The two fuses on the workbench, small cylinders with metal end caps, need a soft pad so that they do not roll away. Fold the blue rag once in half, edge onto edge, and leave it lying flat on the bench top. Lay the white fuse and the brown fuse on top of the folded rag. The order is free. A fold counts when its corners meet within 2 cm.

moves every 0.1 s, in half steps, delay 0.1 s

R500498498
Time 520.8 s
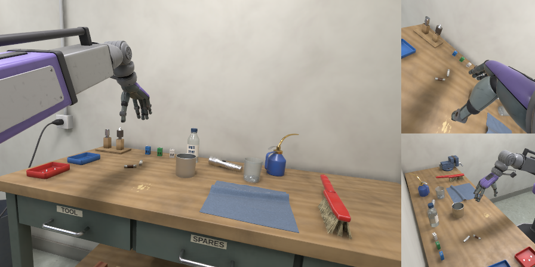C510 R433521438500600500523500597093t515490622i521603619m504605623r487605619l472601598e428480387

hold
Ri501500500r500493502l500498501
Ri502500500m501500500r500464501l501481507
Rm502500500r501442485l504457503
Rm502500500r503439464l509440482
Ri501500500r504461462l509451468
Rr503483472l507474470
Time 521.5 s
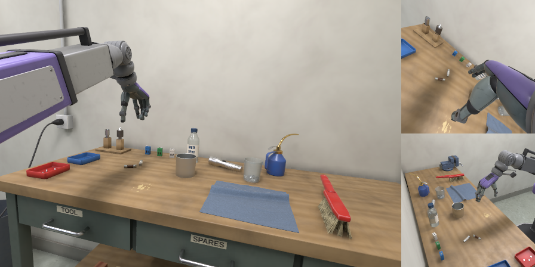C510 R433521438500600500523500597093t515490622i523603619m506605623r490540599l477548596e428480387

Rl503492483
hold
R513504496t500504500i500497501m500496500r500500497
R529512495t500507500i500494502m500493500l501500499
R548522495502500502500t500510500i500491503m500490500
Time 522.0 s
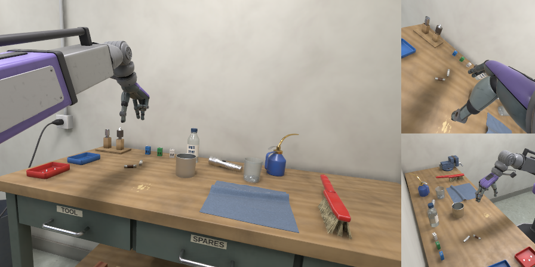C510 R435522438500600500523500597093t515492622i524602620m506603623r491531579l481532571e430481387

R562530495t500511500i500492502m500489500
R578536495504502501500t500511500i500491502m500489500
R591544495t500511500i500491501m500489500
R597548494502502500500t500510500i500490501m500489500
R597548494502500502500t500507500i500489500m500489500
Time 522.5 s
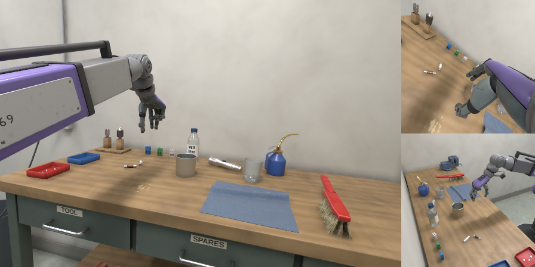C510 R454532438499600501524499597064t515508622i524588623m506586623r491532579l482532571e447491386

R597548494504500503500t500506500i500489500m500489500
R599548494504502501500t500505500i500489500
R597548494504502501500t500506500i500495500m500495500
R597548492t500507500i500495500m500496500
R597548492502502500500t500503500i500499500m500499500
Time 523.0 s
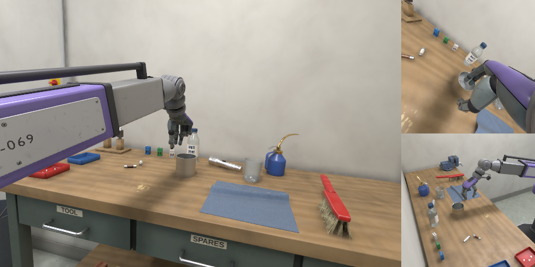C510 R479545437497600504525497597041t515518622i524573623m506573623r491532579l482532571e469502384

R597548494502502500500t501508498i499491499m500493498r500499498l501500499
R593548495504502501500t500500499i500499500m500499500r500500499l501500500
R589544494t499502500
R580538495502502500500t500511498i500496500m500496499r500500498l500500499
R570534495502502500500t502524493i499488498m500489496r500499496l501499496
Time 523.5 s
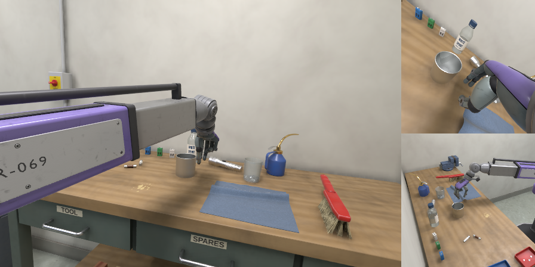C510 R503558436496600506526496597032t515523622i524570623m506570623r491531578l482532570e490513384

R560528495t500499500i500501500m500501500r499500500l500500501
R550524495502500500500i500507501m500506502r500500501
R540520495t499486504i501509501l500501502
R529514495l500501501
R519506497t500498501
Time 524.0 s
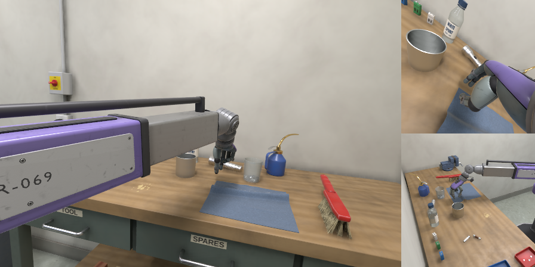C510 R517565435495600507526495596031t515525621i524571623m506571623r491531578l482532570e502518384

hold
R500500498
hold
hold
hold
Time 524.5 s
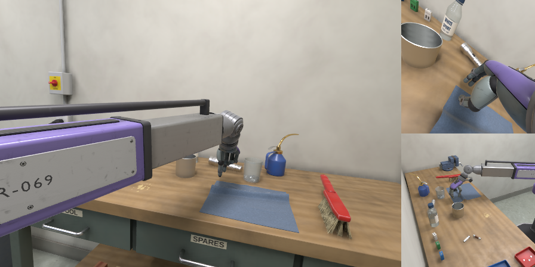C510 R519566435495600507526495596032t515524622i524571623m506571623r491531578l481532570e502519384

hold
R498496498
R498494498
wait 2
R500502498
R498514500
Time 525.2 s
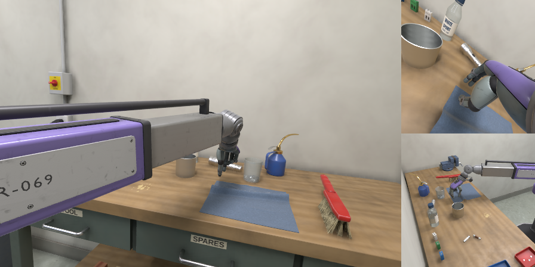C510 R518566435495600507526495596032t515524622i524571623m506571623r491531578l481532570e502519384

R496530499502502500500
R496540499
R498540500
R498532500
R498522498
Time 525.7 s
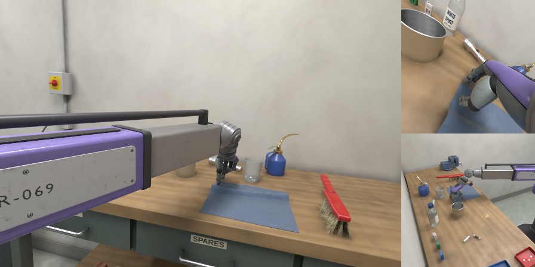C510 R518575436494600508527494596032t515524622i524571623m506571623r491531578l481532570e501527384

R500510498
hold
R500508500
Rt500498501
hold
Rt500502501i500496500m500496500
R498506498t500503501i500495500m500494500
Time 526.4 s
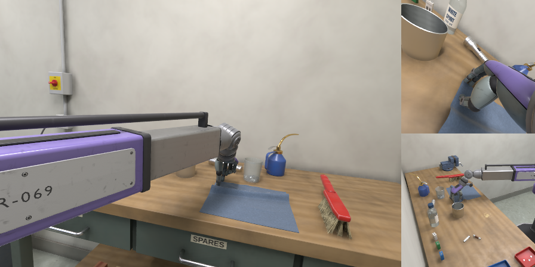C510 R518575435494600507527495596030t515525622i524570623m506570623r491531578l481532570e502527384

Ri500495500
R499508496t500504500i500495500m500494500
R499510496t500504500i500495500m500494500
R499510496t500504500i500494499m500494500
Rt500503500i500495499m500494500
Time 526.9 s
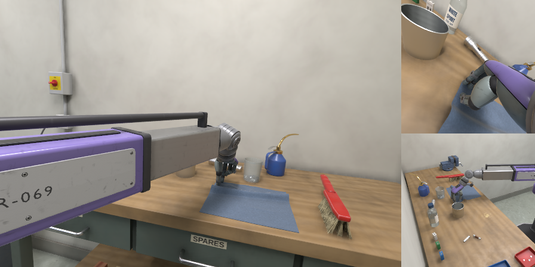C510 R517576434495600507527494596016t515530622i524562623m506561623r491531578l481532570e501527383

Rt500503500i500496499m500494499
Rt500503501i500499500m500494500
Rt500503501m500495500
Rt500503500m500496500
R500506500t499504500i500498499m500495500
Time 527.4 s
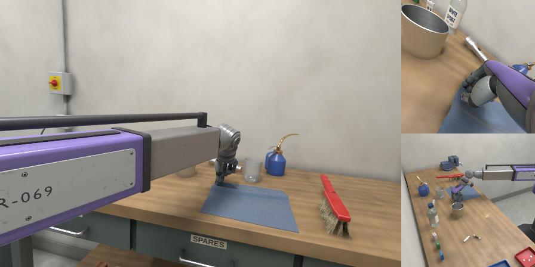C510 R517576434495600507527494596006t516535622i524559622m506552623r491531578l481532570e501528383

Rt499504500i500495499m500496500
Ri500497499m500496500
Rt500504500i500502500
Rt500505500i500501500m501500500
Rt500501500i500497499
hold
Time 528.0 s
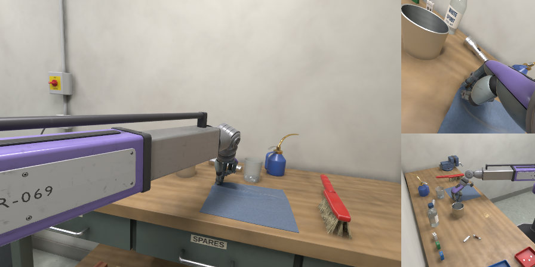C510 R517575434495600508527494596000t516538623i524557622m507550623r491531578l481532570e501527382

R500506500i500503501m499499500
Ri500503501
Ri500499500
R499498494i500495499
R497486485i499495499
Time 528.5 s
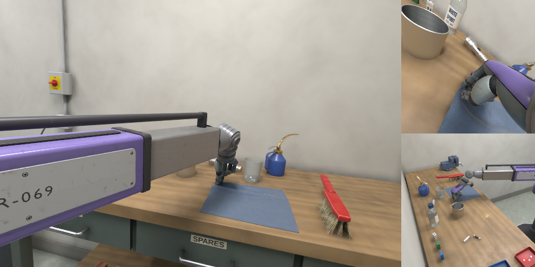C510 R517575434495600508527494596000t515537622i524556621m506549623r491531578l481532570e501527382

R493466474i499494498
R490450466498500502500t500506498i499497499m500497498l501500500
R486442457t502519492i498492497m499490494r500499497l501499498
R485442448t504532483i496487494m498483490r500499496l502499496
R486446446498500500500t505536479i495484493m497480488r500499496
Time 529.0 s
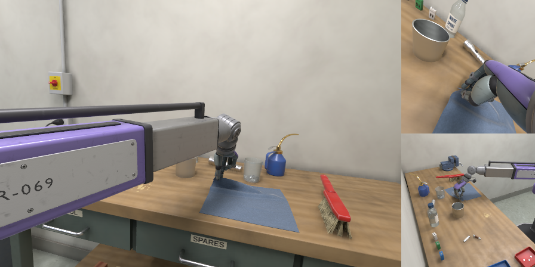C510 R515565426494600507527495596000t516538622i524551620m506549623r492531577l482532569e498517374

R487454453498500502500r500499496l502500496
R487464461498500502500t505536479r500499496l502500496
R490472468i494485493r500499496
R494482478r500499496l501499496
Rt505536478i494484492r500499496l500499496
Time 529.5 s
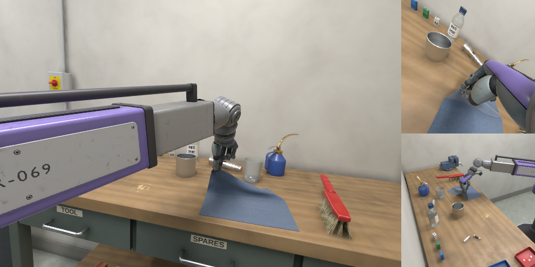C510 R512556416494600506527496596000t516540622i524550620m506549623r492529572l484531563e495510365

Rr500499496
Rr500499496l500500497
Rr500500496
hold
Rr500500497
Rr500500497
hold
R497502493498500500500
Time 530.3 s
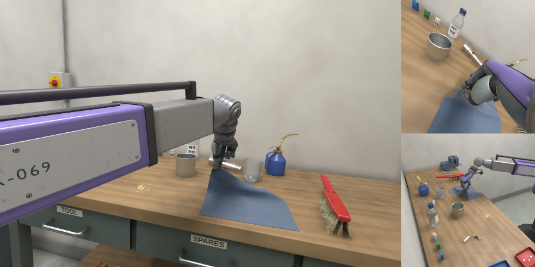C510 R512555415494600505527497596000t516540622i524550620m506549623r492528565l483531557e495510365

R493508482498498500500
R490518468498496500500
R486526455498494502500
R483532448498494502500
R482536446498494502500
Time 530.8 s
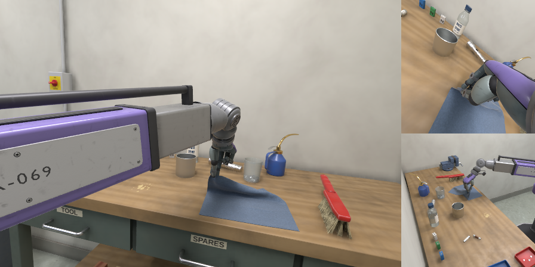C510 R509561407493600503524499597000t516540622i524550620m506549623r492528565l483531557e493514358

R481540448498494500500
R486538455498494500500
R489536463
R489530471498498502500
R490526476498498502500
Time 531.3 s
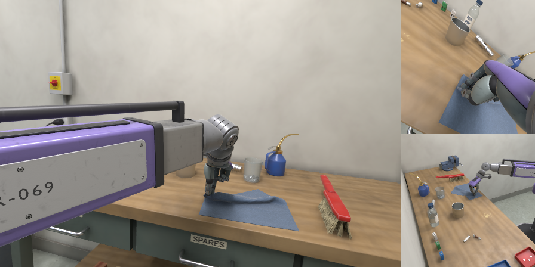C510 R505570396493600502520500598000t516540622i524550620m506549623r492528565l483531557e490522348

R496520481498498500500
R497512485t505534480i495485493m497482489
Rt502519490i498496498m499495495r500500503l501500503
Rt500496498i501512502m501514500r499502509l500500507
Rt499485500i500521503m500519500l499501509
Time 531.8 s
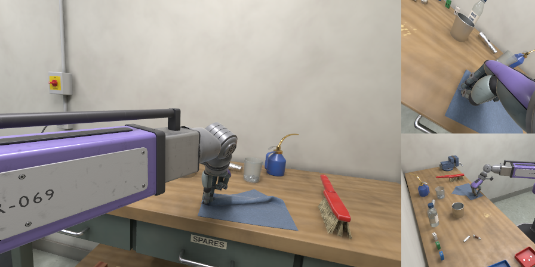C510 R504573393493600501519500598000t516541621i524554621m506551622r492528568l483530559e489524346

Rt499481501i499520502m500522500l499501507
Rt499485502i499512501m499513500r500501503
Rt500495501i499503501m500505500r500501503l500501502
Ri500499500r500501503l500501502
Rr500501503l500501502
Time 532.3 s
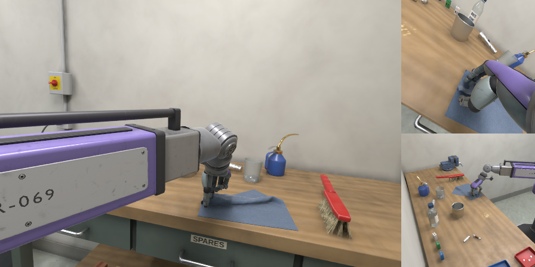C510 R504573393493600501519501598034t515524622i523572623m506572623r491531576l482532567e489524346

Rl500501504
R500498500
R500496500
R500494498
R500492498
R500486498
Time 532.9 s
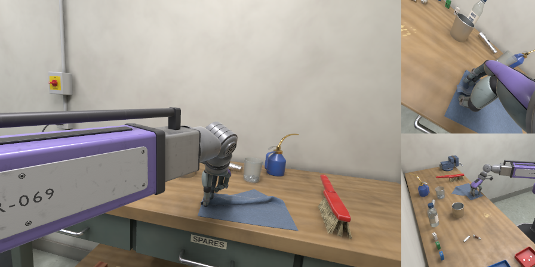C510 R505573393493600501519501598033t515524622i523571623m507571623r492532579l482533570e489524346

R500476500
R507466503500504500500
R524462515500512500500
R544466525502520500500
R563480534502528498500
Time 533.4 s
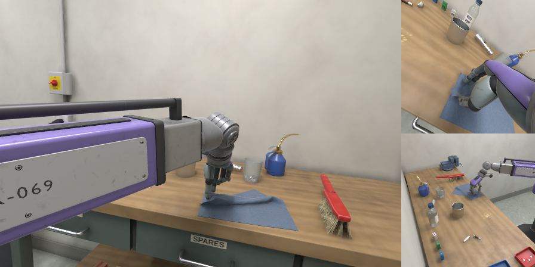C510 R508565395493600501525500597033t515524622i524571623m507571623r492532579l482533570e492517349

R574492540503534496500
R575496543503536496500
R575494543504536499500
R571494542505536497500
R566496537503532496500
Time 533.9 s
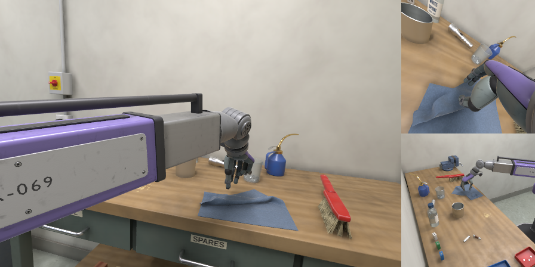C510 R527563406495600505553498585033t515524622i524571623m507571623r492532579l482533570e502516361

R557498533503528496500
R552498528502526498500
R542498524500522498500
R535496521500516498500
R524496515503512496500
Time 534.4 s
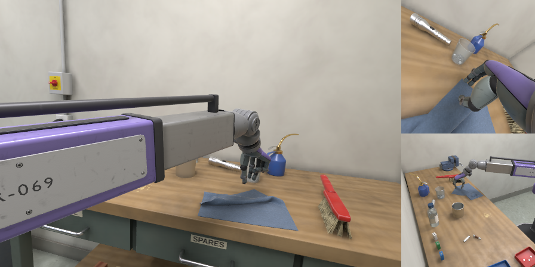C510 R541563414497600507571497571033t515524622i524571623m507571623r492532579l482533570e509516370

R517498509502510498500
R507498503
R502498500
hold
hold
R501510504500504498500
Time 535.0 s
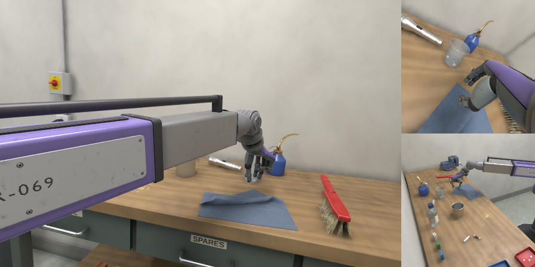C510 R544563416499600508574495567033t515524622i524571623m507571623r492532579l482533570e510516372

R504524511500510498500
R507534516500514498500
R507540516500514500500
R504540511500510500500
R503534505500506498500
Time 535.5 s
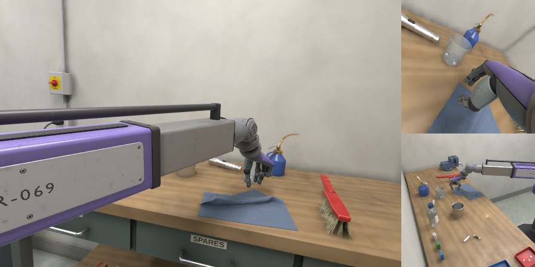C510 R545571420500600508580495559033t515524622i524571623m507571623r492532579l482533570e509524377

R500526500
R498518500
R498508498
R500506498
Rt500499500
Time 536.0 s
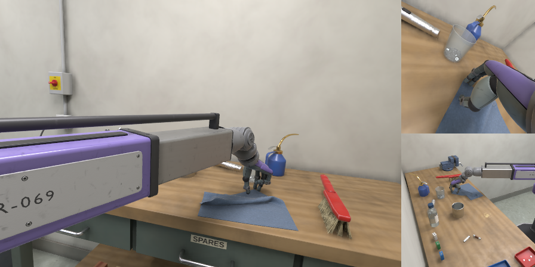C510 R546575420501600508581494558032t515525622i524571623m507571623r492532579l482533570e508527377

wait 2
R498506500t500502500i500498500m500496499
Rt500503501i500496500m500494500
R496506497
R496508497t500503501i500496500m500496500
Rt500503500i500496500m500495500
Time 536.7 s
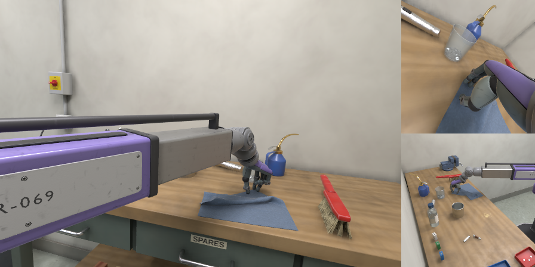C510 R545575419501600508581495558024t515528622i524568623m507566623r492532579l482533570e508527377

R498510498t500503500i500496500m500495500
Rt500503500i500496500m500495500
Ri500496500m500495500
R502508500t500502501i500496499m500495500
R502506500t500502501i500496499m500495500
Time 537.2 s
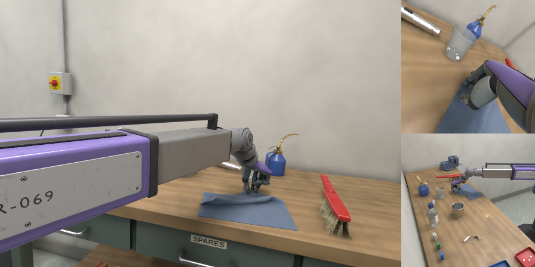C510 R544576419501600508581494558014t515531621i524562623m507559623r492532579l482533570e508527377

Rt500503501m500495500
R500506500t500504500i501500500m500495500
R500504500t500504500i500501500m500495500
Rt500504500m500495500
Rt500504500m500496500
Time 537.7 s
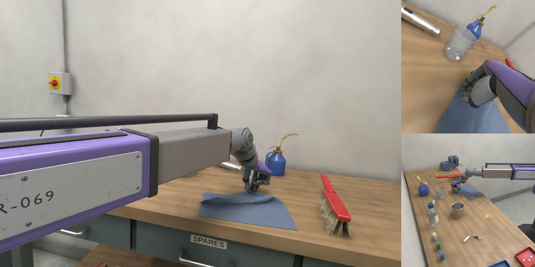C510 R545576419501600508581494558004t515536622i524559622m507551623r492532579l482533570e508527377

Rt500504500
Rt499505500i500505501m499499499
Rt499502500m499498499
Rt501514494i499497499m499491495r500499497l501500499
Rt503526486i498487496m498484491r500499496l501499496
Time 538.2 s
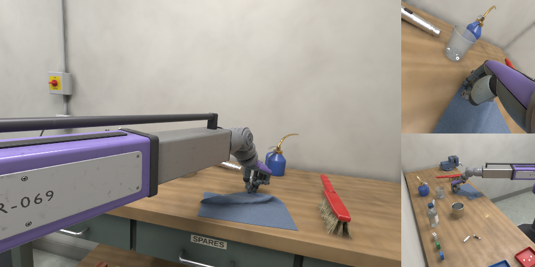C510 R545575419501600508581494558004t515538622i523563623m507551624r492532578l482533570e507527377

R501500494500502502500t505535478i497482494m497479487
R502490488500504502500t504535479i498487496r500499496l501499496
R504476478500508500500t504533480r500499496l501499496
R504458468500512500500t502527483m498488492r500499496
R504450458500516502500t503519487i498485495m499496498r500499496l501500496
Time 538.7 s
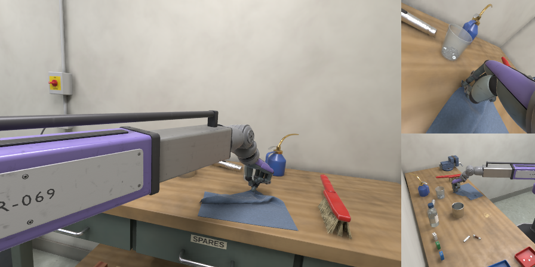C510 R545571415501600508584495553000t517553616i523559622m504535615r492530572l483531563e507523374

R505448450500520502500r500499496l501500496
R508450447500524502500t503520487i498485495r500499496l501500496
R508458449500524502500i498484495r500499496l500500497
R506466456500520502500m500500498r500499496l500500498
R505474464498516502500t503521486r500500496l500500498
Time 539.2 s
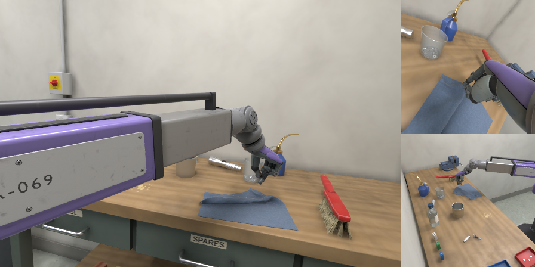C510 R547560403501600508593496536000t516552617i522558622m504535616r492528567l483531558e505514366

R504480476498512502500t503519488i499486495m500501499r500500496l500500498
R502490488t501511494i500491498m500504502r500500496l500500497
Rt500502498i500497499m501508504r500500496l500500497
Rt499494502i500502501m500511506r500500496l501500497
R500500502t498491503i500503501m500511506r500500498l501500500
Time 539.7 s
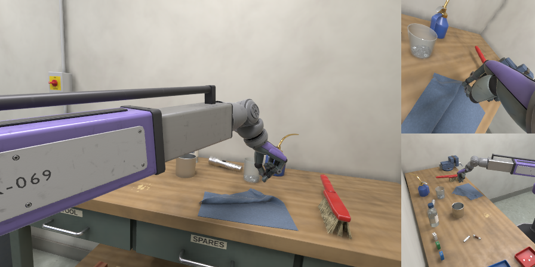C510 R548557400500600507595497531000t517551617i524559622m505541617r492528562l483531554e505511365

R497504516500494500500t498487503i501505501m500514505r500500503l500500505
R496512534500486498500t497480503i501509501m500521504r499501506l500501511
R494520552502480498500t497476503i500510501m500522503r499502511l499501515
R493522558502478498500t498482502i500508500m501518501l499501509
R493520558502480498500
